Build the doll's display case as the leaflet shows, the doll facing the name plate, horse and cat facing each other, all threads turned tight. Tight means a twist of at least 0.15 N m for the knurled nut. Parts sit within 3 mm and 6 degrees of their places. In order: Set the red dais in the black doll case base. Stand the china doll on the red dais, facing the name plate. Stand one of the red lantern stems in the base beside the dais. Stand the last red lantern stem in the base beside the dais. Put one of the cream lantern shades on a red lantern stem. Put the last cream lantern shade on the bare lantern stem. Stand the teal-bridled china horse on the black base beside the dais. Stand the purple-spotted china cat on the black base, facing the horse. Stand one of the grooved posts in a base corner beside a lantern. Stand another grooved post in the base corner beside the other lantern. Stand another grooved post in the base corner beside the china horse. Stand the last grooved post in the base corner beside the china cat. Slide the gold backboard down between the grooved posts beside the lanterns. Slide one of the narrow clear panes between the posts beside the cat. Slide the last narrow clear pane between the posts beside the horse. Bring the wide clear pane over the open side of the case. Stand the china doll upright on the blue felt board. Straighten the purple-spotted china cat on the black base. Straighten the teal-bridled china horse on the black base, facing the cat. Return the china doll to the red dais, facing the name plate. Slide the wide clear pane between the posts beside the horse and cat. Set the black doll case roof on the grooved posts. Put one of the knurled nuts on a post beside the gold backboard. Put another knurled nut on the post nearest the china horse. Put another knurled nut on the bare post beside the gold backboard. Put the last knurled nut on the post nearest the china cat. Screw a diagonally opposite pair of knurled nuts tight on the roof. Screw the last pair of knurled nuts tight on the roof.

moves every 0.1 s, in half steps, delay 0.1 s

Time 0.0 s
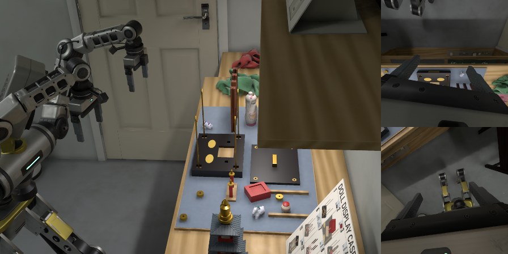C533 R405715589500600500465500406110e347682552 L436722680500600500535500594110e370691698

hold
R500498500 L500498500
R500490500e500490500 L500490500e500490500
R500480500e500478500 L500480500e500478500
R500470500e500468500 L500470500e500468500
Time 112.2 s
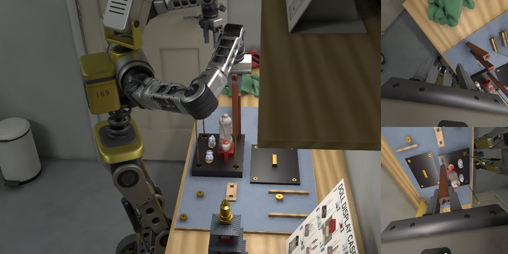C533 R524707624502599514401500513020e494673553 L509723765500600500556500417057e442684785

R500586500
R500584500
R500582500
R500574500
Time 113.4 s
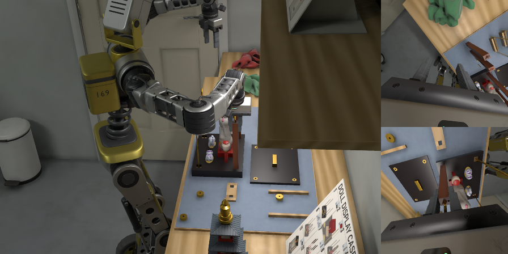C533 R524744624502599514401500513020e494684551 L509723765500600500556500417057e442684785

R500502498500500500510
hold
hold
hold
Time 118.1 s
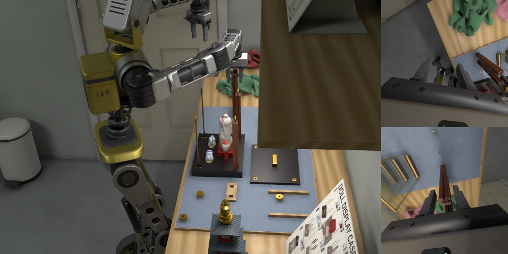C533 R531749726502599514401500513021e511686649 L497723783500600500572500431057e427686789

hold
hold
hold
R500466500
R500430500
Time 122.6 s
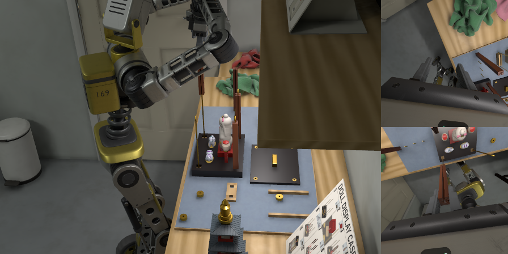C533 R495695678486599502487500401019e515659608 L497723783500600500572500431057e427686789

R500586500
R500586500
R500586500
R500586500e512534498
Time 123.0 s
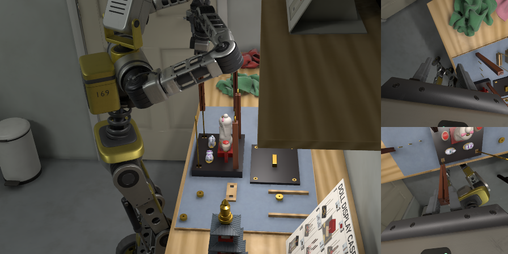C533 R495712678486599502487500401019e518666607 L497723783500600500572500431057e427686789

R500584500
R500582500
R500574500
R500560500
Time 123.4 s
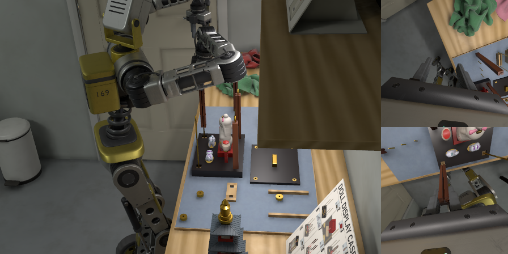C533 R495731678486599502487500401019e521674607 L497723783500600500572500431057e427686789

R500542500
R500530500
R500524500
R500522500
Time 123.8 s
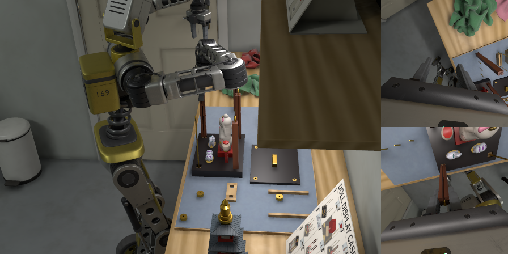C533 R495742678486599502487500401019e522681608 L497723783500600500572500431057e427686789

hold
hold
R500502500500500500511
hold
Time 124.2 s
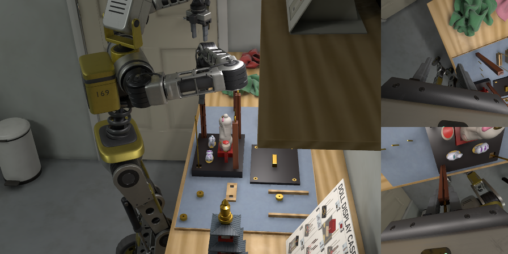C533 R495744678486599502487500401019e522681608 L497723783500600500572500431057e427686789

hold
hold
hold
hold
R502468500 L523502473502490500500
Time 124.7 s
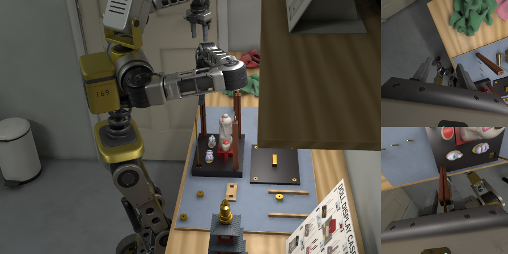C533 R495744678486599502487500401030e522682608 L497723783500600500572500431057e427686789

R502434500e493462495 L546502446504478498495
R502418498500502500500e489452493 L559502428505472495500e559486489
R501418492500504498500 L563502422505468495494e570482479
R501430474500506498500 L566502419506468497500
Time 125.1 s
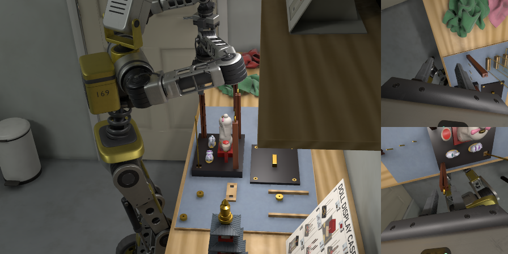C533 R496730677486599502486500401030e521675607 L507723771502600504583500444046e435685787

R504446449500506498500 L566506419506468497495
R509460424500506498500 L566514419506468497500
R508472406500506498500 L565520423505470495500
R511484398498506498500e471504395 L563534427506470497500
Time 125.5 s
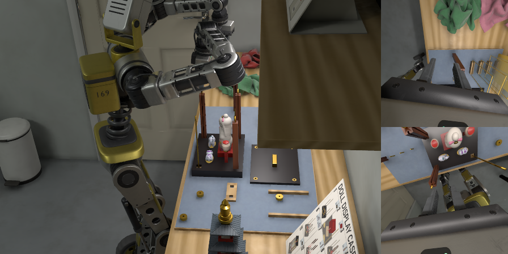C533 R497718661489599503481501402030e517670589 L523726751503600509595500469041e457683777

R513494396498504498500e463512396 L556546434506472497500
R515502397498504498500e456524395 L542552452506478497500
R515506397498504498500e447530398 L525550473504484499500
R517510397498506498500e438534405 L511530489
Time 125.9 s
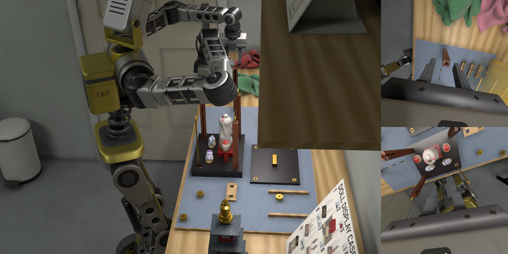C533 R500718641490599503478500403030e510673571 L532735741502599513599501485041e468685769

R519514397498506498500e428538408 L502510498500498498500
R519516399498506498500 L500500500
R521516399498506498500 L500498500500500500500
R526518400498506496500
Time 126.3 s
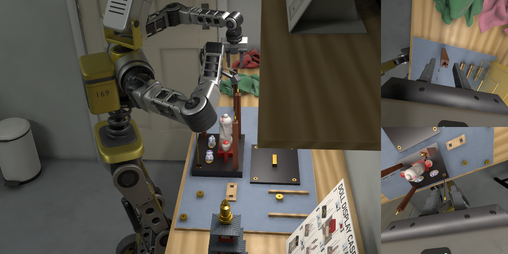C533 R504721619491600503473500404030e494681551 L533738740502599514599500487041e469687768

R526518400498508496500
R527516398498508496500
R529514398498508496500
R532512399498510496500
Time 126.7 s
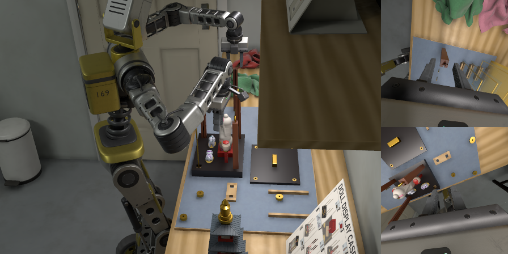C533 R509725596494600502468500405030e475690539 L533738740502599514599500487041e469687768

R536506401498510496500
R540498402497512494500
R543492406497514494500e478512499
R540488420495514495500
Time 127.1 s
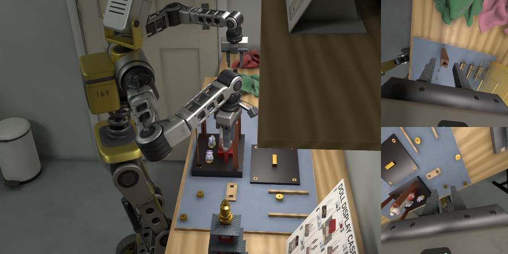C533 R518725572498600502458501409030e461694535 L533738740502599514599500487041e469686768

R536486437495512495500
R522490465
R509496491
hold
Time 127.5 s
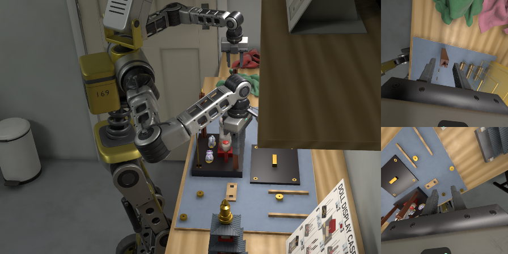C533 R523723563500600500453500412030e461694535 L533738740502599514599500487041e469686768

hold
R500500500 L500524500
L500546500
L500554500
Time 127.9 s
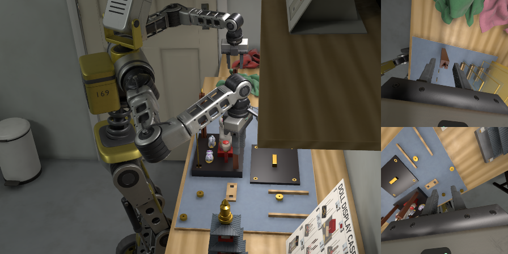C533 R523723563500600500453500412030e461694535 L533741740501599514599500487041e469687768

L500546500
L500528500
hold
L500500500
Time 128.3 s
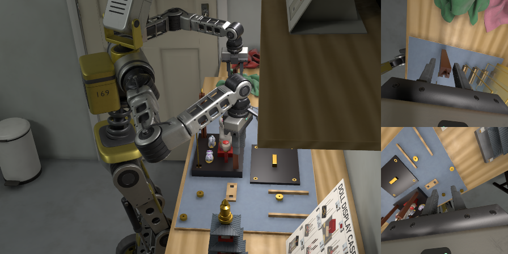C533 R523723563500600500453500412030e461694535 L533749740502599514599500487041e469692768

L500500500500500500460
hold
hold
hold
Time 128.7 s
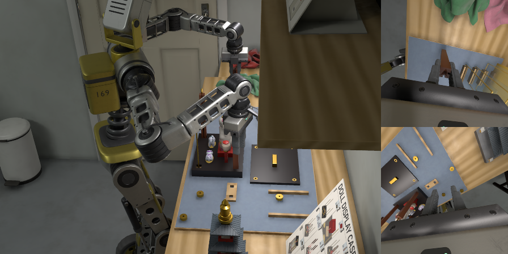C533 R523723563500600500453500412030e461694535 L533749740502599514599500487020e469692768

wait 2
L500466500e498476500
L500432500
L500428500500498500500
L500444500500494500500
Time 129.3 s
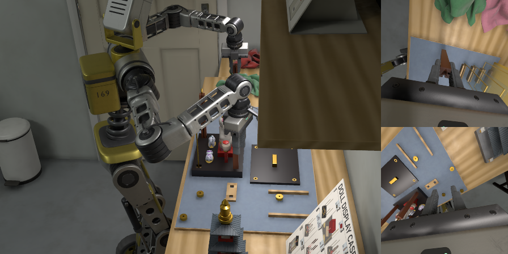C533 R523723563500600500453500412030e462694535 L533740740502599514599500487020e469686768

L500466500500486500500
L498486498500476500500
L498494498498468500500
L498494498498464500500
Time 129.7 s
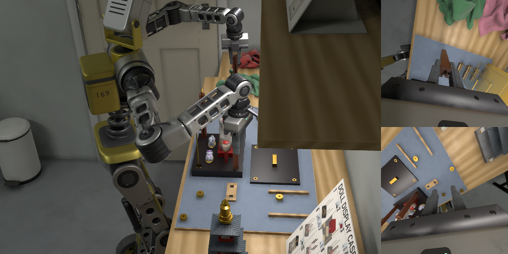C533 R523723563500600500453500412030e462694535 L533734740500599514600500501020e470685767

L498494498498462498500
L498492496498462498500
L495488495496462501500
L495488493496462499500e500492500
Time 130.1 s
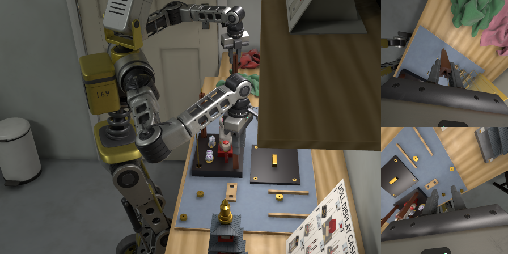C533 R523723563500600500453500412030e462694535 L532732739497599512596500526020e470685767

L495488493496462499500e500490500
L495486491498464498500e498492500
L495486489498464498500e498494500
L492484487498462498500
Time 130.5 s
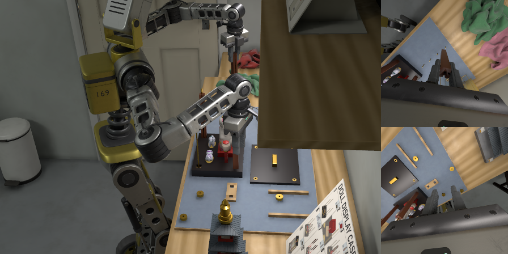C533 R523723563500600500453500412030e461694535 L531729737495600507583500556020e470683767

L490484485496462499500
L490484483496464499500
L487484479498464498500
L485482476500462498500
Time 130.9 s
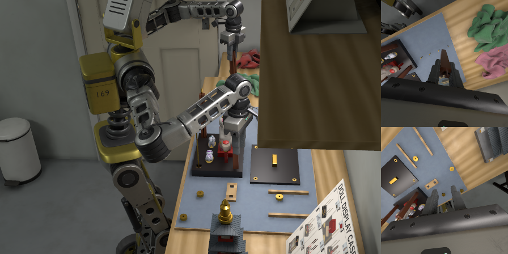C533 R523723563500600500453500412030e461694535 L529726734495600504566500575020e470682767

L484482472500462498500
L482480470500462500500
L477480465500462500500e499480496
L475478459500462500500e499480496
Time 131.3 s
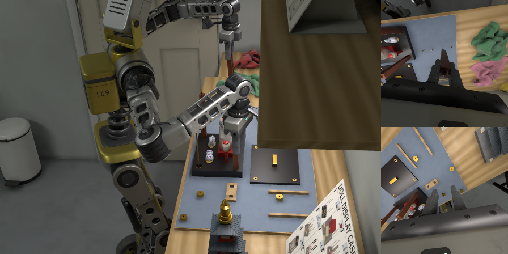C533 R523723563500600500453500412030e461694535 L526722728495600502542500591020e469680767

L472476455498462502500
L470476451498462502500
L467472448501462504500
L463468446501462504500
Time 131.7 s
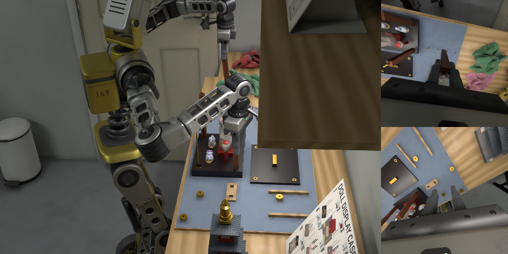C533 R523723563500600500453500412030e461694535 L519717718494600500514500599020e470677765

L459466445501462504500e498456484
L457462445499462504500e496448482
L455456445499462504500e496456482
L455450447499464504500
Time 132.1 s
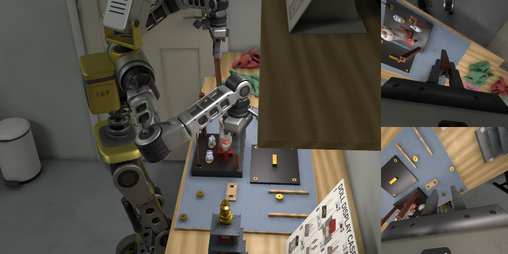C533 R523723563500600500453500412030e461694535 L510709706492600499485500599020e470668762

L454444451497462504500
L450436454497462504500
L447428460499462504500
L447426466499464504500
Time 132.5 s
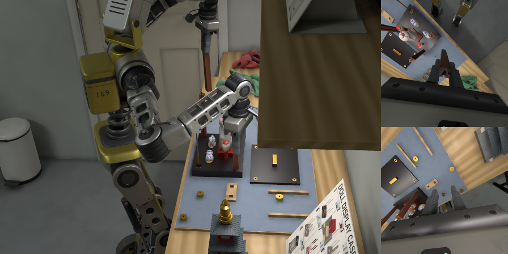C533 R523723563500600500453500412030e461694535 L500697695490599494458501591020e469660758

L454430474498468502500
L465442480498474502500e476458489
L481466490500486502500e483474492
L494490497500496500500
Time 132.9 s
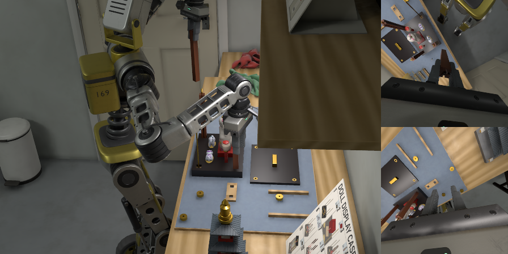C533 R523723563500600500453500412030e461694535 L490682689489599491437500578020e464650755

hold
hold
L500500502500500500500
B500500494
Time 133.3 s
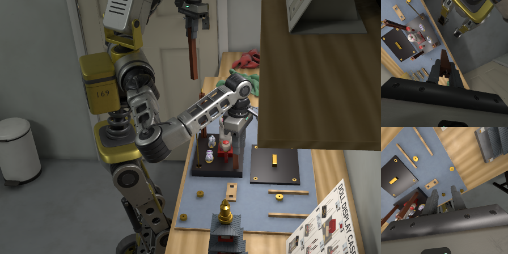C533 R523723563500600500453500412030e461694535 L489681689489599491435500576020e463649755

B500500484
B500500473
B500500463
R498500498 L500500498 B500500454
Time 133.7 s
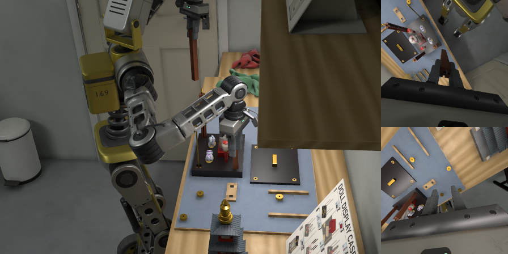C533 R518723559500600500449500414030e456694534 L490681686489599491439500579020e467649753

B500500445
B500500438
R500500498 L500498498 B500500432
B500500427
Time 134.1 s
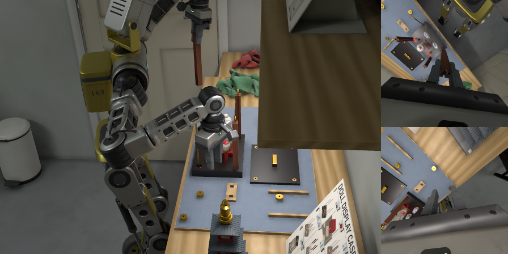C533 R500723544500600500436500423030e435694530 L494681674488599493453500588020e482649744

R498500500500502500500 B500500424
R498500500 L500500500 B500500423
B500500423
B500500425
